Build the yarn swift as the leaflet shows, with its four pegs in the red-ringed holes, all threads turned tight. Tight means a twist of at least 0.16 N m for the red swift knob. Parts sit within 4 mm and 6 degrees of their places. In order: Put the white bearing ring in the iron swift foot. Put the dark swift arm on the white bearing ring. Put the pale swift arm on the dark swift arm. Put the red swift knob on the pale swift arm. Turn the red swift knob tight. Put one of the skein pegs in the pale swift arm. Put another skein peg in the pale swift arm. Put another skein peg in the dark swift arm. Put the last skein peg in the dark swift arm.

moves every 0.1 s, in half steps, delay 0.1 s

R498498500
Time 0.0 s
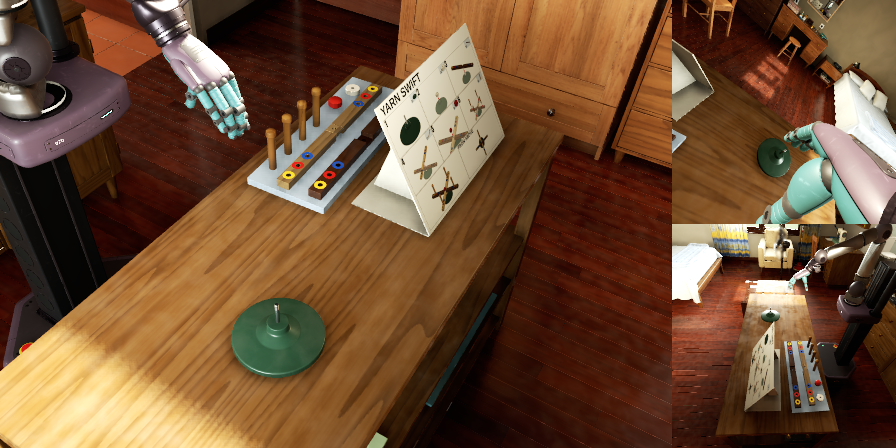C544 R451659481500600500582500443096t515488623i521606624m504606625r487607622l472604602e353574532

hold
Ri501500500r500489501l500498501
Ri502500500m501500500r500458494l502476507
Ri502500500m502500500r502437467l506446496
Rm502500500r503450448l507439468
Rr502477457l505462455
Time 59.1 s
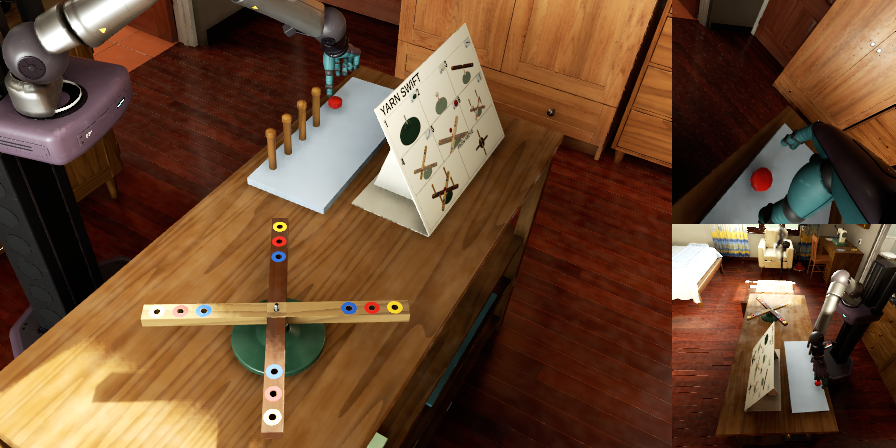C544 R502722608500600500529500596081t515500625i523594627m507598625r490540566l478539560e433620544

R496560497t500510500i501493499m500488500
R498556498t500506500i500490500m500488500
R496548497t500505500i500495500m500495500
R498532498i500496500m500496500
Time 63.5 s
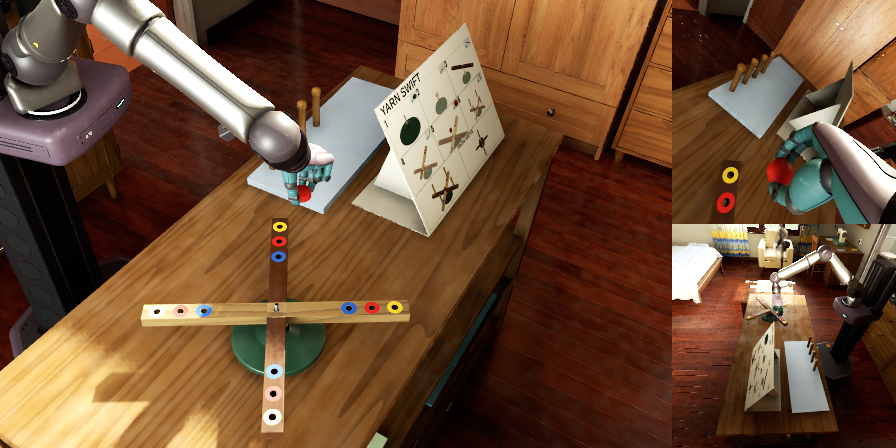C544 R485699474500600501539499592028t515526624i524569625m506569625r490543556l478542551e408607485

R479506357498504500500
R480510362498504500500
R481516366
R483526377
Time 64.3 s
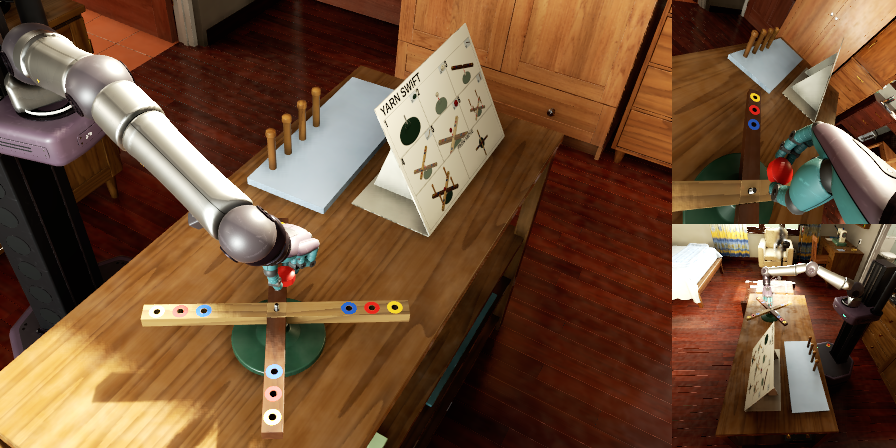C544 R480707432500600501542499591028t515526624i524569625m506569625r490543556l478542551e411638466

hold
hold
hold
hold
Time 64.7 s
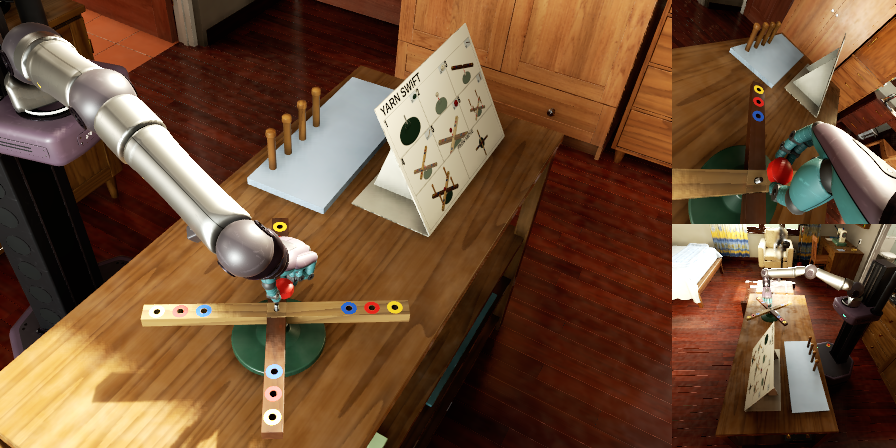C544 R480710430500600500543500590028t515526624i524569625m506569625r490543556l478542551e411643465

hold
R499498504
R501498504
hold
R499498504
hold
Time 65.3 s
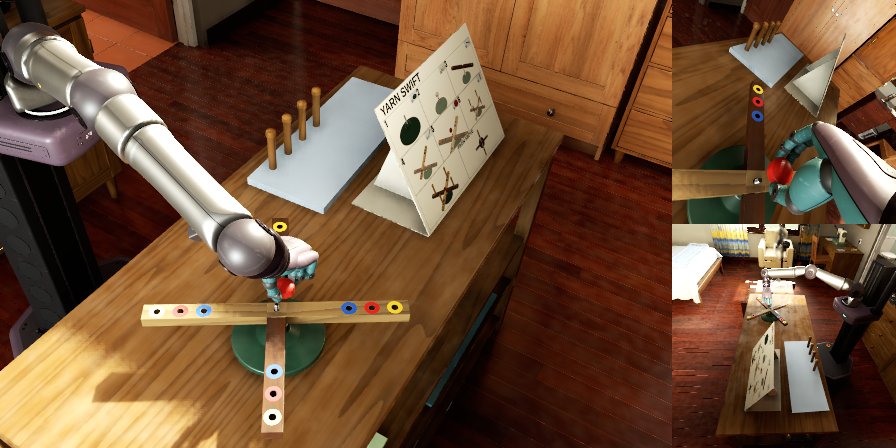C544 R480710430500600500543500590028t515526624i524569625m506569625r490543556l478542551e411643465

hold
hold
R488506498
R481514494
R477520491
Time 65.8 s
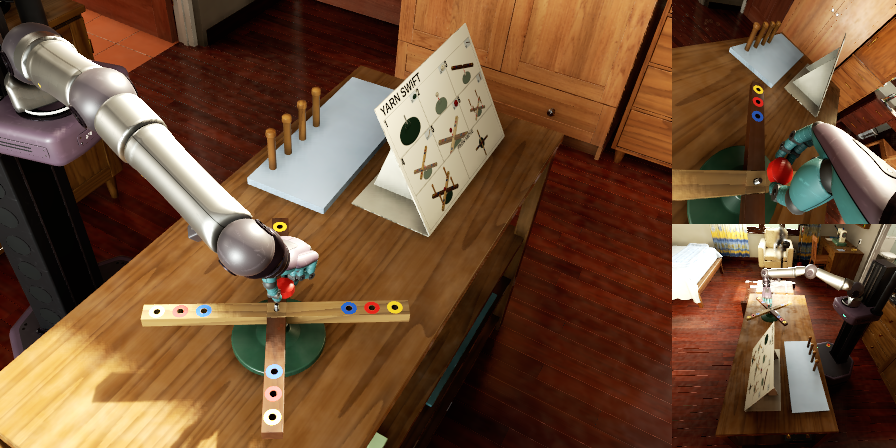C544 R480710430500600500543500590028t515526624i524569625m506569625r490543556l478542551e411642465

R481522494
R486522497
R492522500
R498520502t501520494
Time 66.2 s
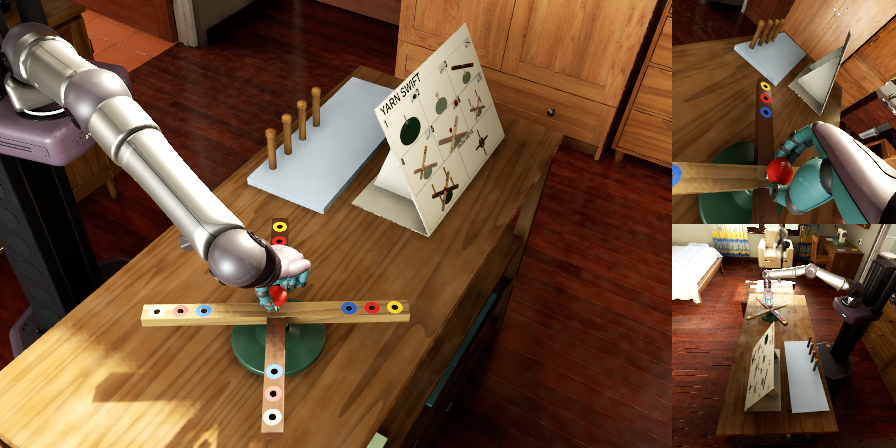C544 R477714429500600500543500590028t515526624i524569625m506569625r490543556l478542551e409642464

R500520502
R500514502
hold
hold
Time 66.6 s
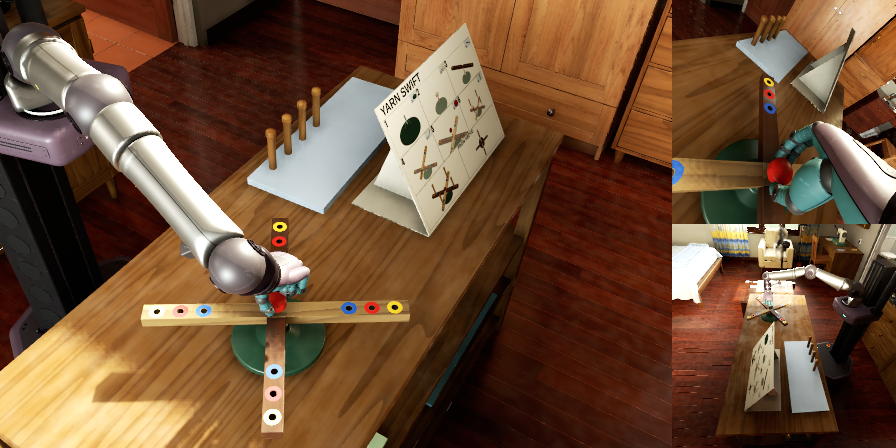C544 R477717429500600500543500590028t514526624i524569625m506569625r490543556l478542551e410644464

R497498504500522500500
R497496504500548500500e475426505
R497496504500576500500t502521494m500490496
R497496504498594500500
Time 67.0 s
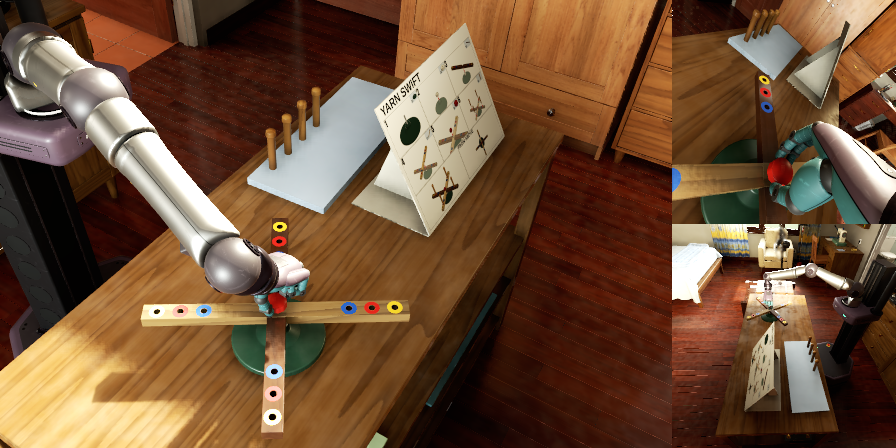C544 R477718429500600500552500585028t514526624i524569625m506569625r490543556l478542551e408639464

R497494504498604500500
R497494504498608500500t504522493
R497494504500608500500
R497494504500608498500
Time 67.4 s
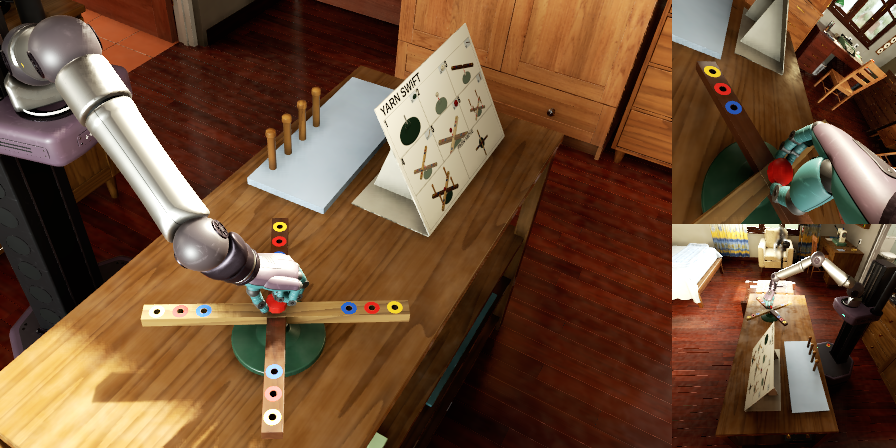C544 R476718429499600500591500543028t513526624i524569625m506570625r490543556l478542551e401620468

R499494504498608500500
R499494504498608500500t504523493i498488497m500488496
R499494504498608500500
R499496504500606500500
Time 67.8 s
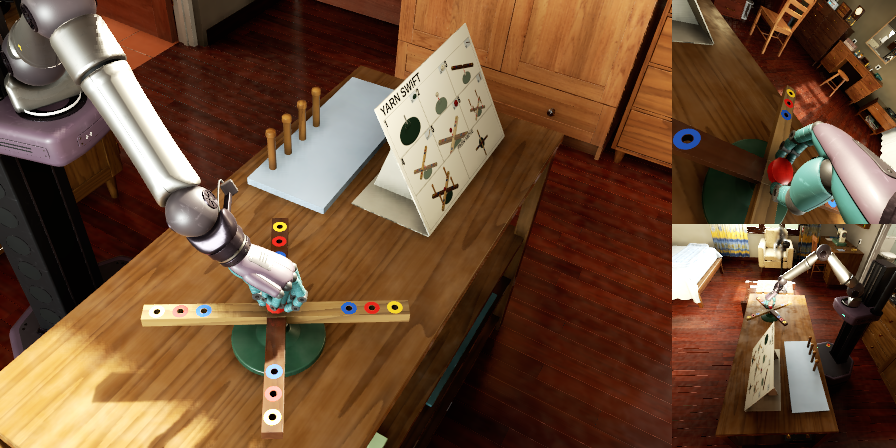C544 R476718429500600501599500488028t513526624i524569625m506570625r490543556l478542551e401608478

R499496504500600500500
R499496504498594502500
R500496502498590502500t504521494
R500496502498588502500e641620697
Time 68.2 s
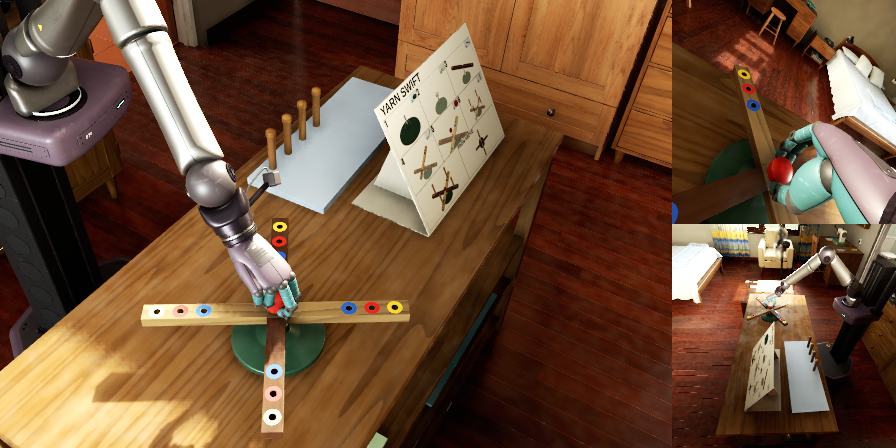C544 R476718429500600501569501427028t514527624i524570626m507570625r490543556l478542551e417606500

R502496502498590502500
R502494502497596504500
R504494503497602504500m499490496
R504494503498606502500
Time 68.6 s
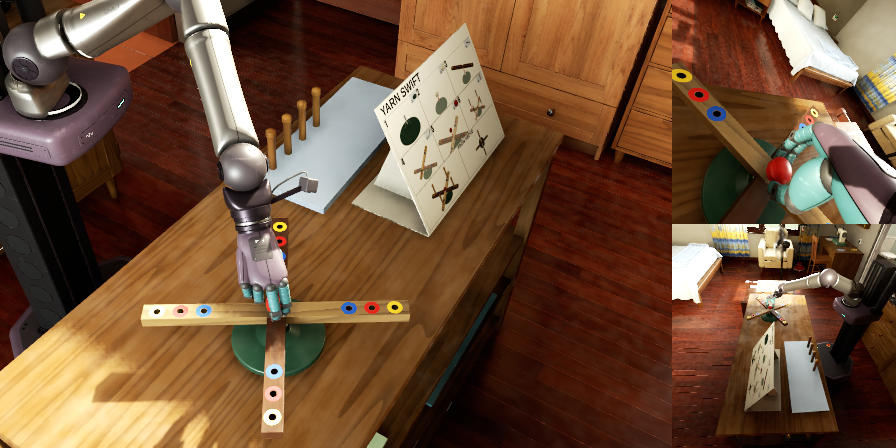C544 R476718429501600501529501404029t517526624i524570626m507569625r490543556l478542551e438628529

R502496502498608502500
R500496500500608500500t501521494i498488497
R500498500500608500500
R498498500500610500500
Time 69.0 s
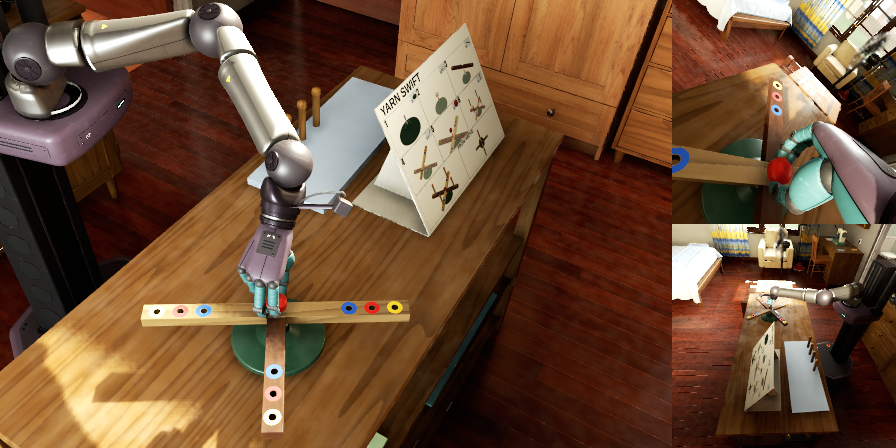C544 R477718429500600500467500405028t515526624i524570626m506570625r490543556l478542551e444651533

R498498500500606500500
R498500500500596500500
R496500501502578500500
R496498501502548500500
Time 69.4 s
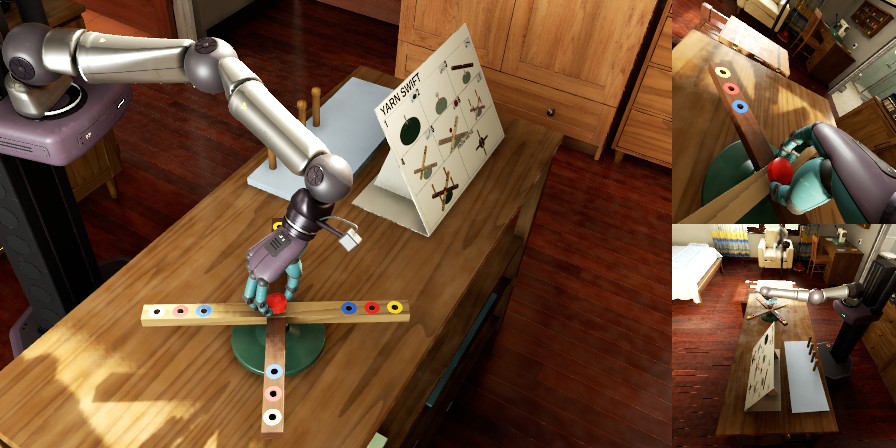C544 R477718429500600499414500449028t514526624i524570626m506570625r490543556l478542551e443658514

R496498501502524498500
hold
hold
hold
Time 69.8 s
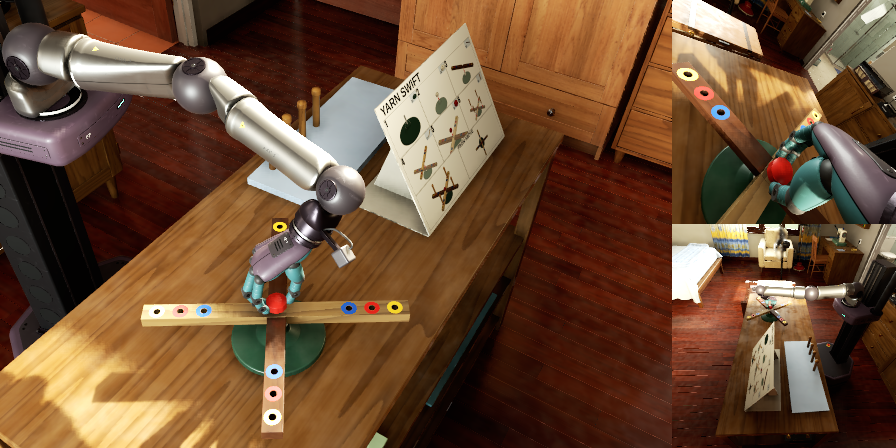C544 R477718429500600499405500469028t515526624i524569626m506570625r490543556l478542551e440659503

Rt502515496i499492498m500493498
Rt500504499i500498499m500498499
Rt500499500i500501500m500501500
R498498502500494500500t500497500i500504500m500504500
R498498502500472500500t500494500i500505500m500505500e515498550
R498496502500444500500t500493500i500506500m500506500r500499502l500498504
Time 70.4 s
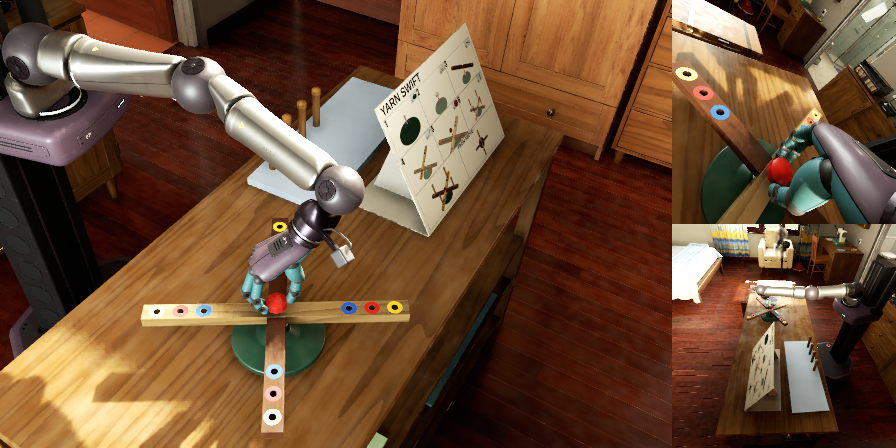C544 R477718429500600500405500469032t515524624i524571625m506571625r490543556l478542551e440659503

R497494504500412500500t500495500i500503500m500502500r500498506l500499503e529484632
R498492502500388500500t500498500r500499504l501498506
R497492504498374500500r500497504l501499504
R496492501498372500500r500498503l501499504e496432605
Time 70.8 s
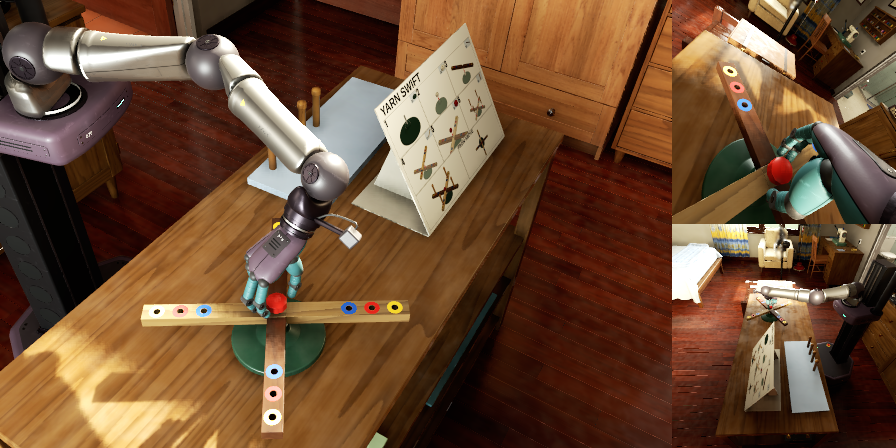C544 R477718429501600501427501431044t515517624i524576625m506576625r490541561l478540555e444656522

R494494501496376499500r500499503
R494496499496382499500r500500502l500500502
R494498499498390500500r500500502
R494498501498396500500r500500502
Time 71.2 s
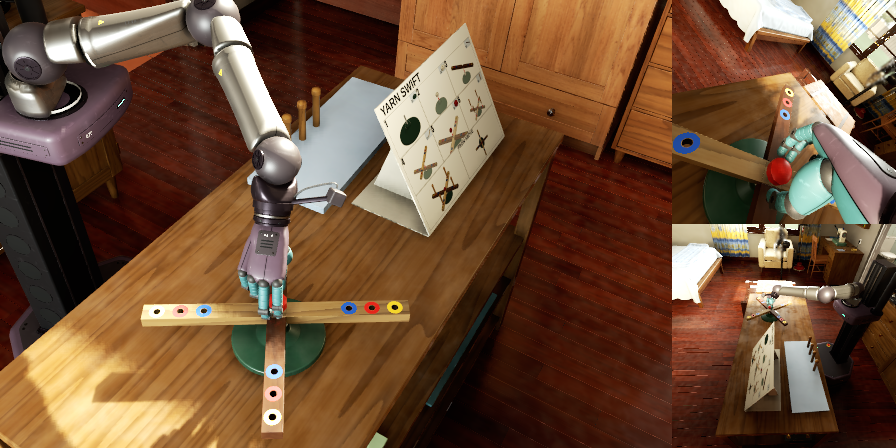C544 R477717429500600501493501400043t515517624i524576625m506575625r490539564l479539559e442641535

R494500499498402500500r500501501
R496498501498406500500r500501501
R498494500498408498500
R500492500498408498500e367426323
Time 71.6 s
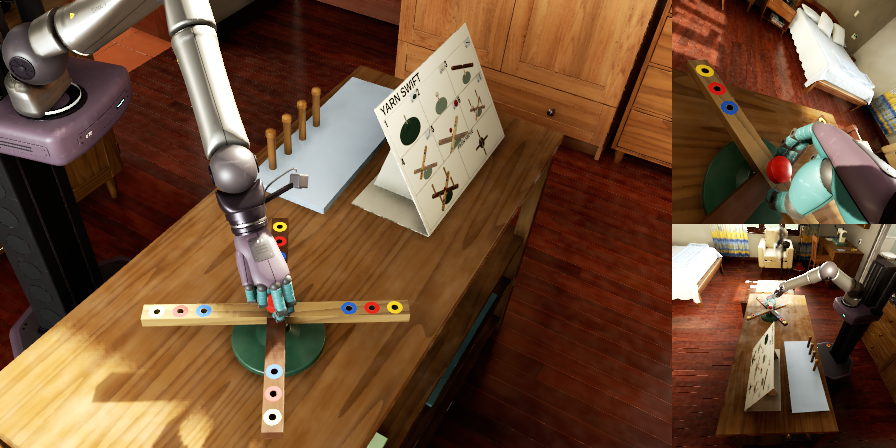C544 R476718430499600501550502413043t515517624i524576625m506575625r490540566l479539560e430614517

R502490498498400498500e372464332
R502490498500390498500e392500353
R501492496501380496500e417528372
R499496496501374496500
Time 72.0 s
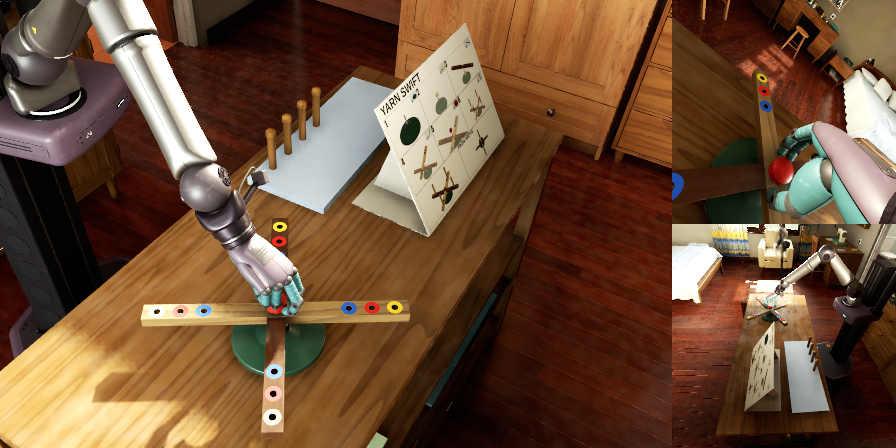C544 R476717430498600500585502448043t515517624i524576625m506575625r490540566l479539560e409605489

R496500497503372496500
R496502499502370498500
R494504499502370500500
R494506499502372500500
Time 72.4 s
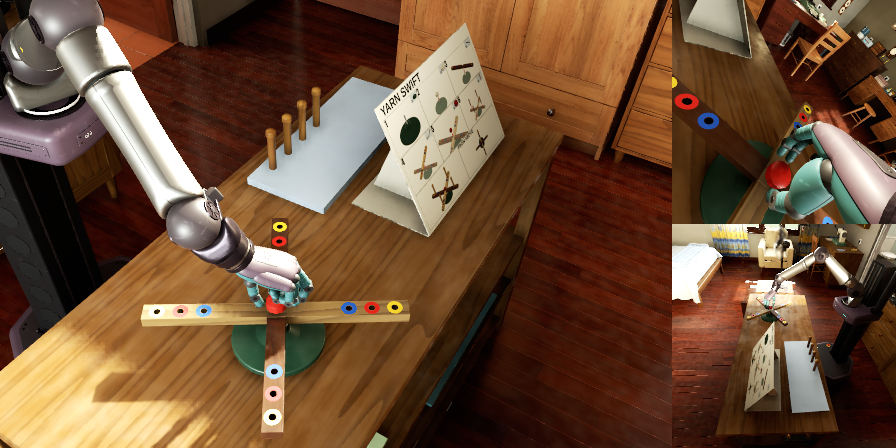C544 R477717429500600499596500528043t515517624i524576625m506575625r490540566l479539560e402615472

R492506498502384500500
R492506498502402502500
R494502501502436502500
R495500503
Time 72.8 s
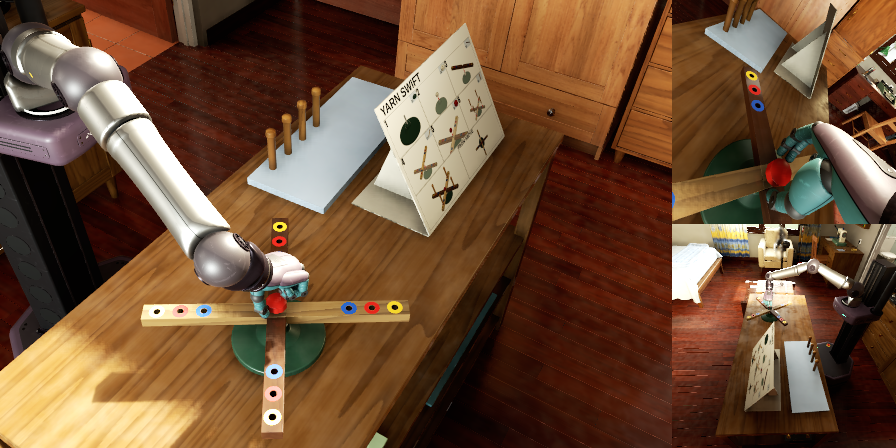C544 R477718429501600499555500583043t515517624i524576625m506575625r490540566l479539560e408636465

hold
R495498503500498500500
hold
hold
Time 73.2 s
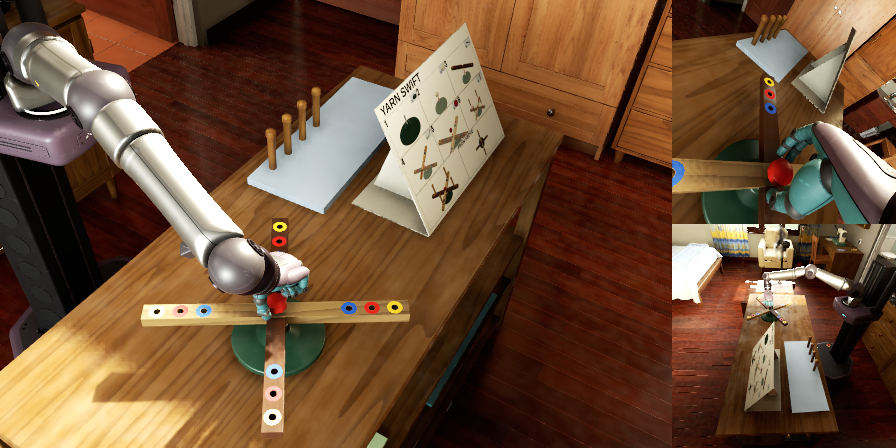C544 R476718429500600500543500590043t515517624i524576625m506575625r490540566l479539560e410643465

R500500502t500505500i500495500m500496501
hold
Rt500505500i500495500m500495500
R500498502500504500500t500505500i500495500m500494500
R500498502500524500500i500495500
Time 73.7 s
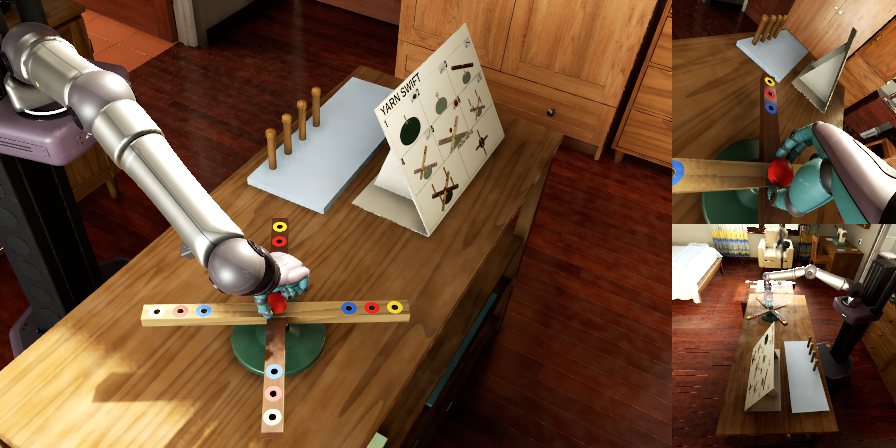C544 R476718429500600500543500590035t515522624i524571625m506572626r490540566l479539560e410643465

R500498500500548500500t501500500i500499500m500499500
R500496502500574500500t501514496i499494498m500494497r500500499l500500499e469402514
R500496502500592500500t503527491i498488496m499487494r500500497l501500497
R500494502498602500500t502523493i498489497m500489495
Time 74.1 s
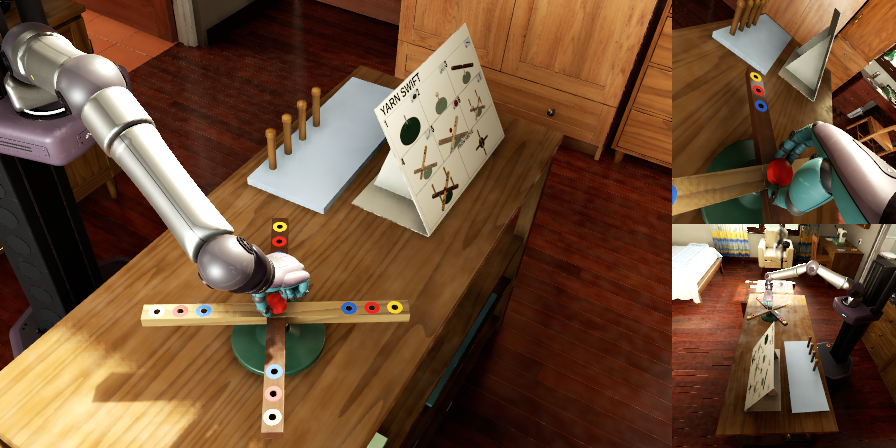C544 R477718429500600500562500578030t515524624i524569625m506569626r490540566l478539560e407634465

R498494502498608500500t503524493i498489497m500489496r500500497l501501497
R499492504498608500500t503527491i498487496m500488495r500500497l501500497
R499492504498608498500t504530490i498486496m499486495r500500497l500500498
R499492504498608500500r500500497l500500498e511434567
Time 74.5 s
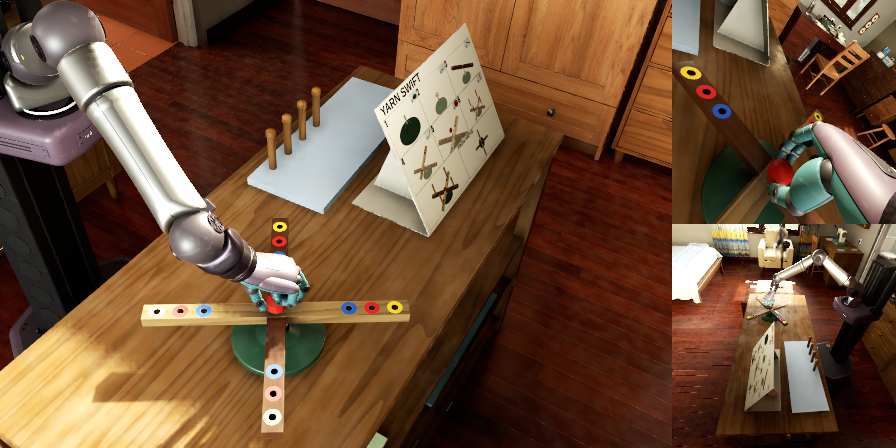C544 R477718429499600500596501527028t514525624i524568625m506569625r490540562l479540556e402617471

R500492502498608500500t504528490i498487496m500487495r500500497l500500498e531446579
R499494504498608500500t504526491i498488496l500501498e558462599
R499496504498606500500t504523493i498489497m500488496r500501498l500501498
R499496504498600500500t504521494i498489497m500489496
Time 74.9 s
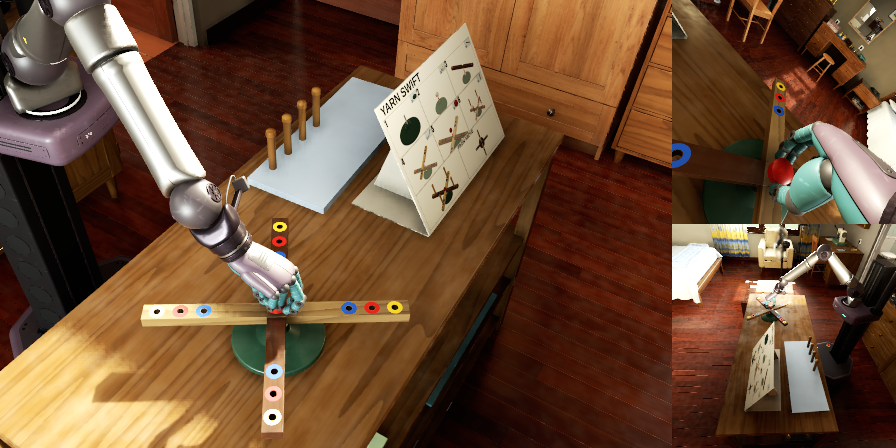C544 R477718429499600501593501464028t514526624i525568625m506569625r491540559l479540553e406607483

R500496502498592502500t504519494l500501499
R500496502500588502500i497489497r499501499l500501499
R502496502498590502500t503518495
R502494502498592502500t502521494i497487497m499487496r499501499
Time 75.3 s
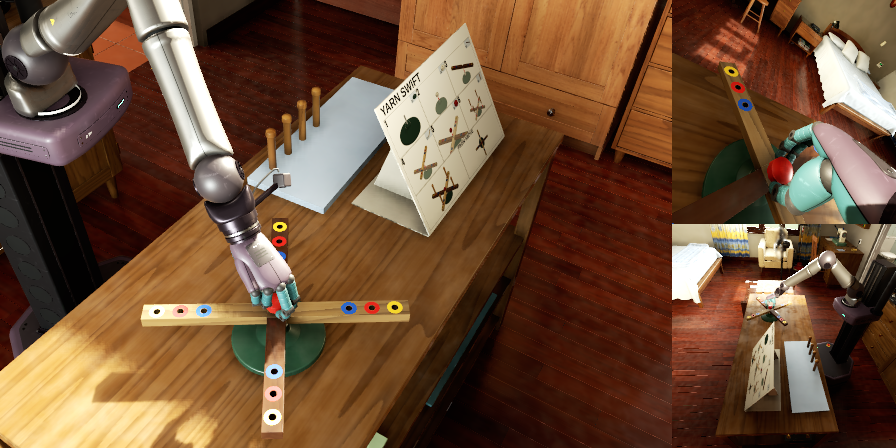C544 R476718429500600501559501419028t516526624i525569625m507570625r490541557l478541552e425610509

R504494503497598504500t501524492i498485496m499487495r500502499
R504494503498602502500t501525492
R504494503498608502500t501524492i498486496
R502496502498608502500t502521494i498488497m500489496e525626495
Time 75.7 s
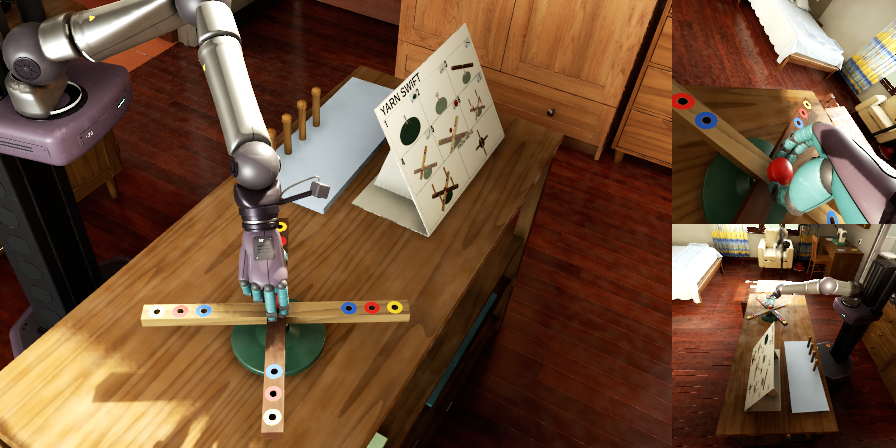C544 R477718429500600501514501401028t516526624i524569625m506569625r490542556l478541551e441636534

R500496500500610502500t503522493i498487497m500488496
R500496500500608502500
R500498500500608500500t503521494i498488497
R500498500500604500500t503520494m500489496
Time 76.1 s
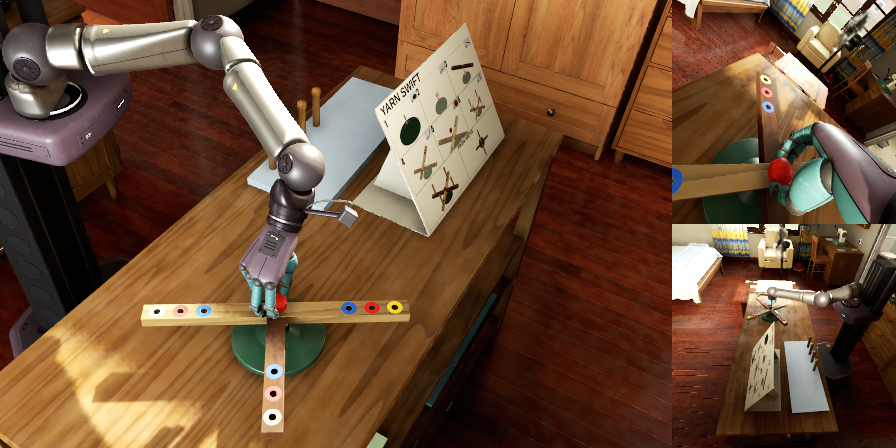C544 R477718429500600500445500417028t514526624i524569625m506569625r490543556l478541551e445655529

R500498500502594498500t503518495i498489497
R498498500502576498500
R498498502502546498500
hold
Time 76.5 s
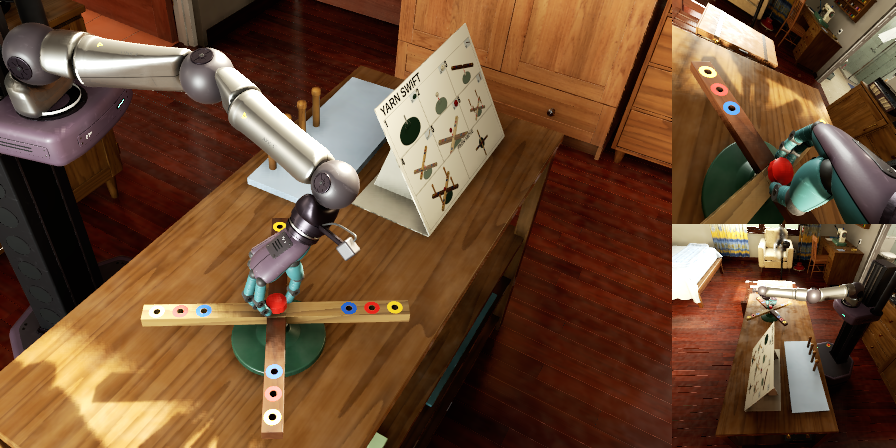C544 R477718429500600499409499459028t514526624i524569625m506570625r490543556l478541551e442659508

hold
hold
Rt502518495m500490497
Rt501508498i499495499m500496499
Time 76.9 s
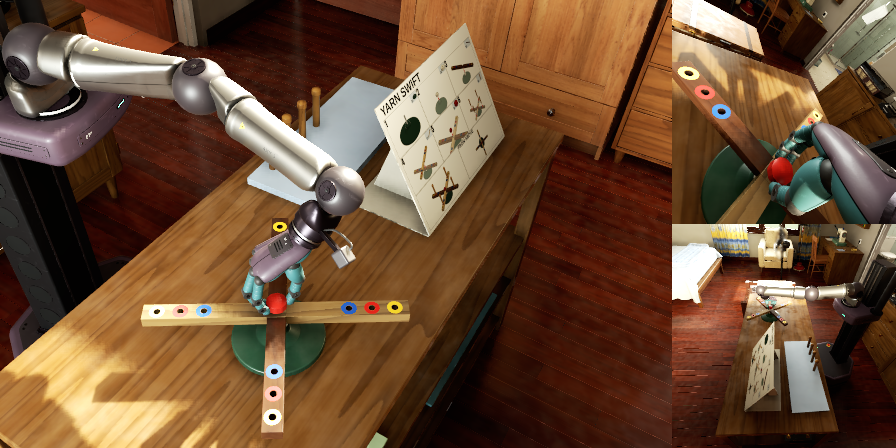C544 R477718429500600500405500468028t515526624i524569625m506569625r490543556l478541551e440660503

Rt500499500i500501500m500501500
R500498502500496500500t500497500i500503500m500502500
R500498502500472500500t500496500i500504500m500504500
R500496502500444500500t500493500i500506500m500506500r500499502l500499502e524494596
R498494502500412500500t500495500m500506499r500499504l501498505
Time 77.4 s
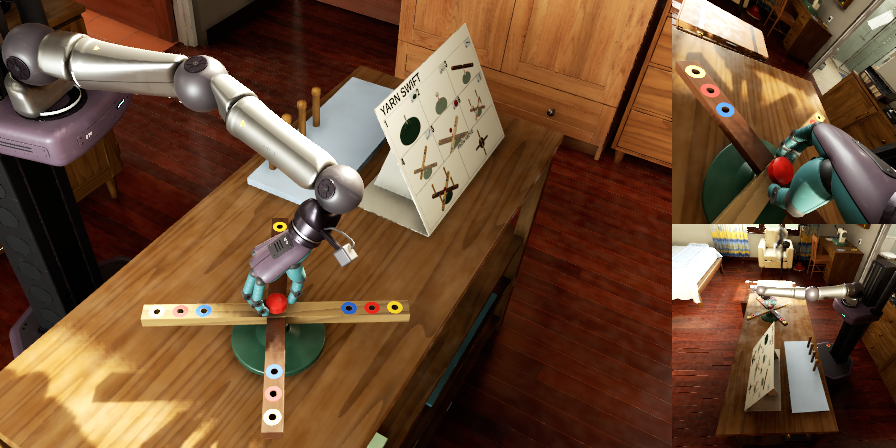C544 R478718429500600500408500460036t515522624i524573626m506573626r490543556l478541551e441659505

R496492501500390500500i499502500m501502500l500499504
R494490501498376500500r500498506e511454633
R494492501498372500500l500500502e498434606
R494494501498376500500m500499500r500500503
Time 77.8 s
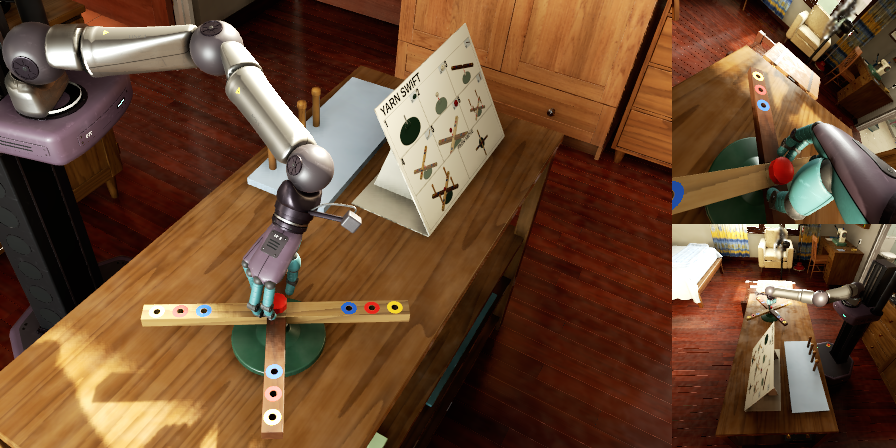C544 R478718429500600502442501418043t515518624i524576626m506577625r490541561l478540555e445654528

R494496501496382499500r500500502
R492498498496390499500r500500502l500500502
R492498498498396500500
R492498498498402500500
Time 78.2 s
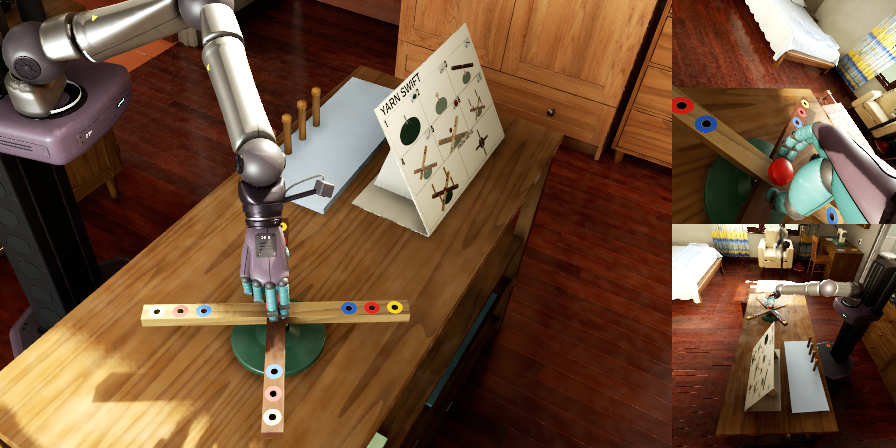C544 R477717430500600501510501400043t515518624i524576626m506576626r490540565l478540557e441636534

R496496499498404500500l501500501
R498494500498406498500e373386325
R500492500498404498500
R500490498498396498500l500499501
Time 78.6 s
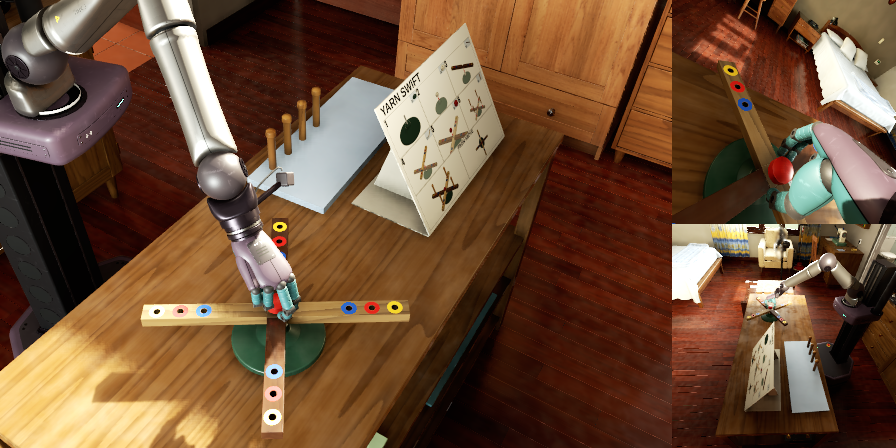C544 R476718430499600501567501426043t515518624i524576626m506576626r490540566l479540559e425610509

R500490498501386496500
R501492496501376496500
R499496496503372496500
R496502497502370498500e486578416
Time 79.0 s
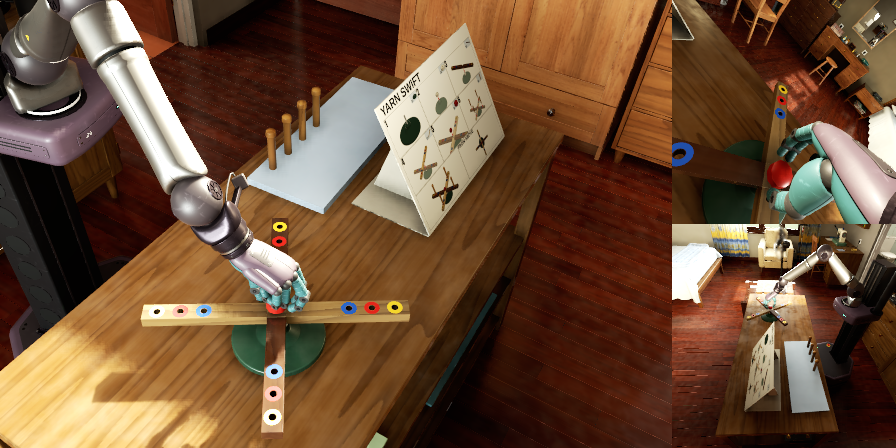C544 R477717429499600499599501485043t515518624i524576626m506576626r490540566l479539560e407607484

R494504499502370498500
R494506499502370500500
R492504498502374500500
R492506498502388500500
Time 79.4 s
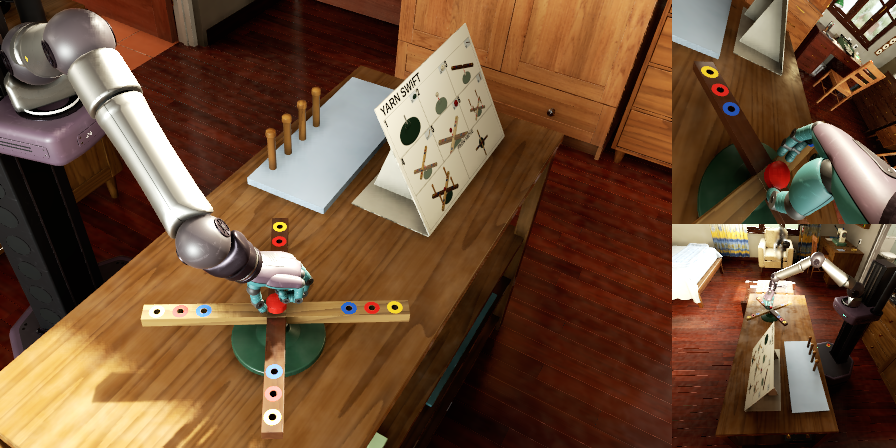C544 R478717429500600499587500550043t515518624i524576626m506576626r490540566l479539560e406621471

R492504500502408500500
R493502503502444502500
R495500503500474502500
hold
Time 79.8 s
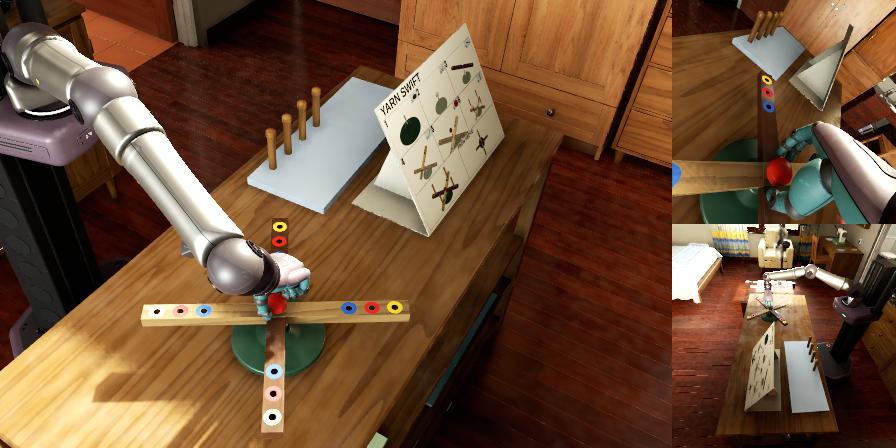C544 R477718429500600500544500590043t515518624i524576626m506576626r490540566l479539560e411642466

R498500502500498500500
hold
hold
hold
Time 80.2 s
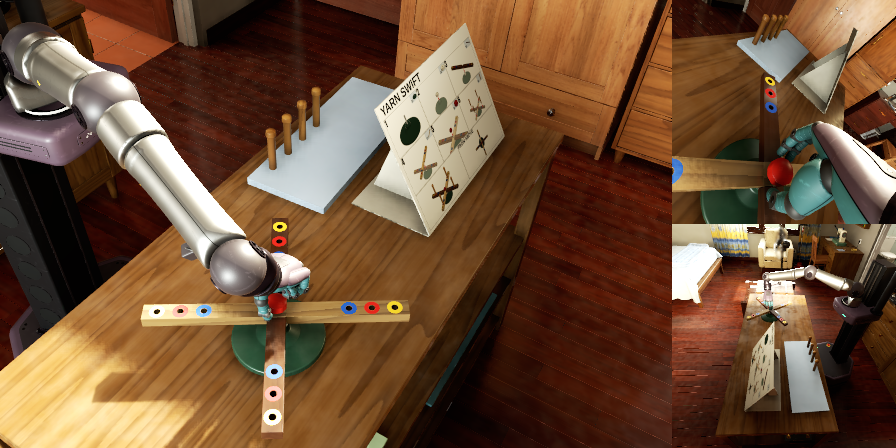C544 R477718429500600500542500591043t515518624i524576626m506576626r490540566l479539560e412644465

Rt500504501i500494500m500495500
hold
R498498502500502500500t500505500i500494500m500495500
R498498502500506500500t500506500i500495500m500494500
R498496502500524500500t500502500i500499500m500499500
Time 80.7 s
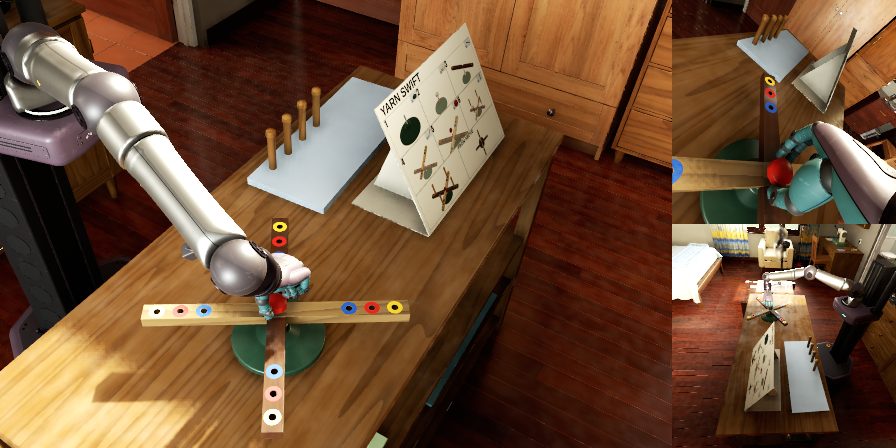C544 R477718429500600500543500591034t515522625i524571626m506571626r490540566l479539560e412644465

R498494502500546500500t501515496i499492498m500493497r500500499l500501498
R497494504500574500500t503529490i498486495m499487494r500500497l501500497e470396519
R497494504498592500500t504531488i498484495m499485494l501500497
R497492504498604500500t504529490m499487495r500500497l501501497
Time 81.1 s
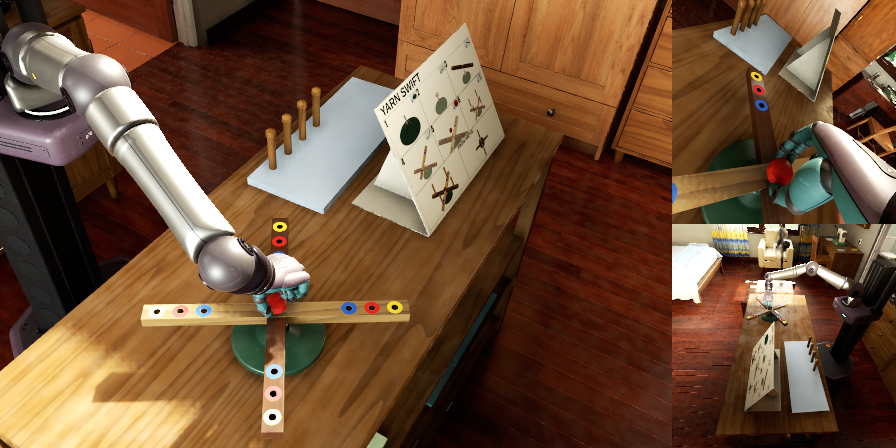C544 R477719429500600500562500579029t514525624i524569625m506569625r490540565l479539558e409635466

R497492504498608500500t504530490i498484496m500486495r500500497l501501497
R497490504500608498500t505529490
R499490504498608498500t505527491i498486496m500487496r500500497l500500498
R499490504498608500500t505523493i498488496m499489496l500500498e511434569
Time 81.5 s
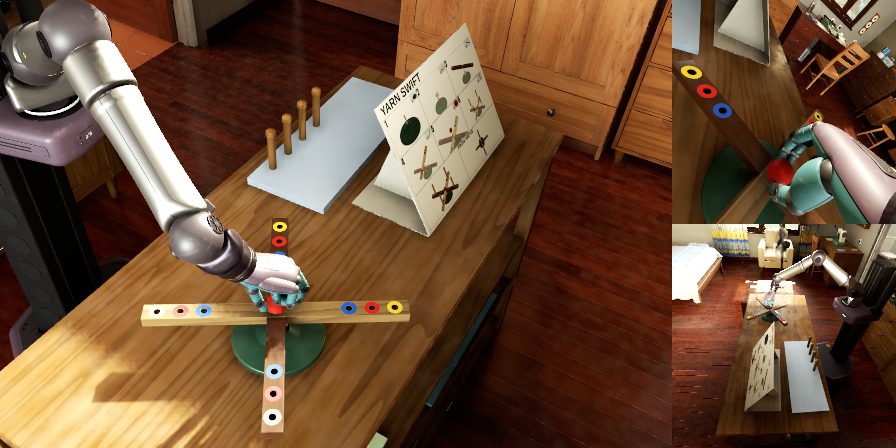C544 R477718429499600500596500528028t513525624i524568625m506569625r490540561l479540555e404616473

R499490504498608500500t504519495i499490497m499491497r500501497l500500498e531446581
R499492504500608500500t504516496i499491498m500492497l500501498
R499494504500608500500t504514496
R499494504500602502500t504513497r499501499
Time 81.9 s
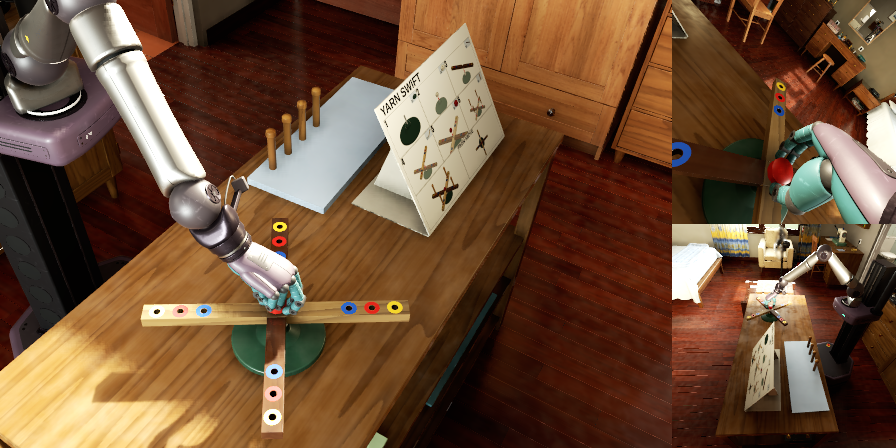C544 R477718429500600501593501464029t514526624i524569625m506569625r491541558l479540552e407607485

R499494504498596502500t503514496i498489497r499501499l500501499
R499494504498592502500t503517496i498487497m499489497
R501494504498592502500t502519495r500501499
R502492502498594502500t502521494i498485496m500488496
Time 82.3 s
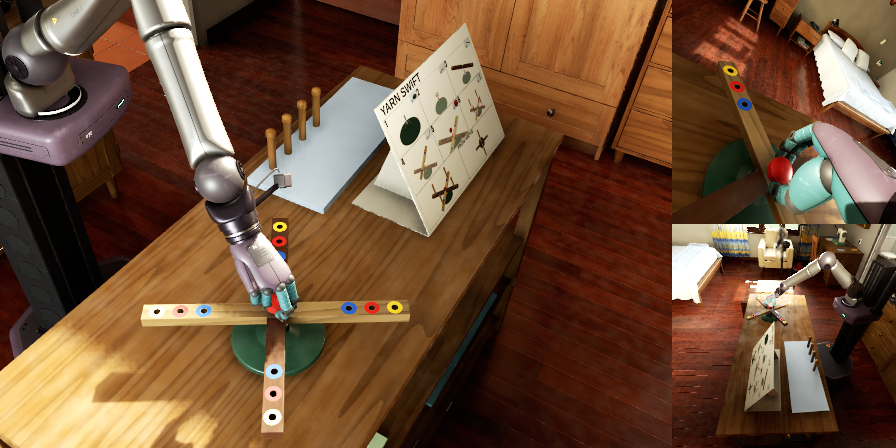C544 R476719429500600501558501418029t516526624i524570626m506570625r490542557l478542551e426611510

R504492503498600502500t501520494m500489496r500501499
R504492503498604502500t501519494i498487496m500490496e560676587
R504494503498608502500t501517495i498488497m500491497
R502494502498608502500
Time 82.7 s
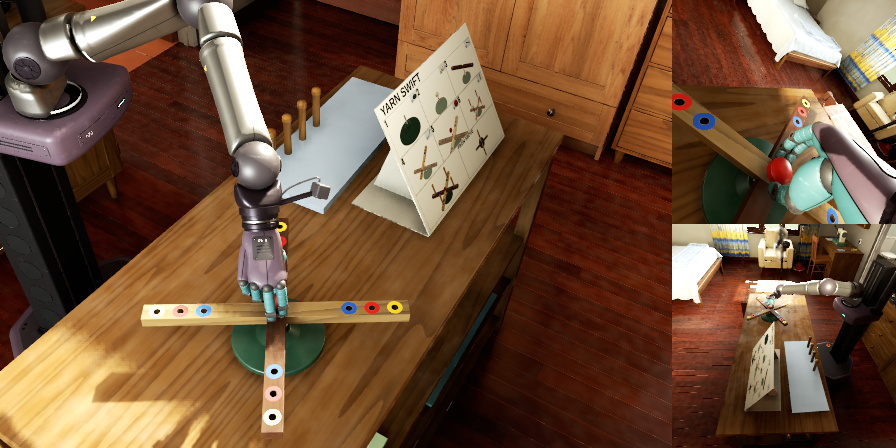C544 R477718429500600501504501400028t515526624i524569626m506569625r490543556l478542551e442638534

R502494502500608502500i498489497
R500496500500608502500t503516496
R500496500500610500500
R500498500500604500500
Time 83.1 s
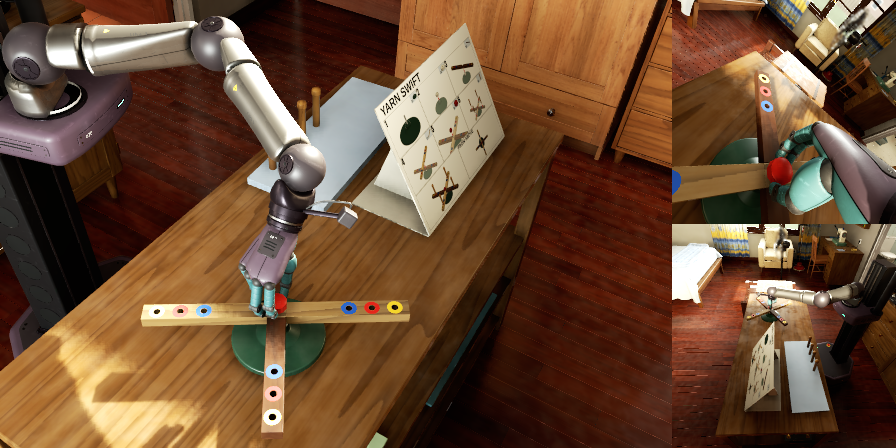C544 R477718429500600500443500418029t515525624i524569626m507569626r490543556l478542551e445655529

R500498500500592500500
R498496500502572500500m500491497
R498496500502544498500
hold
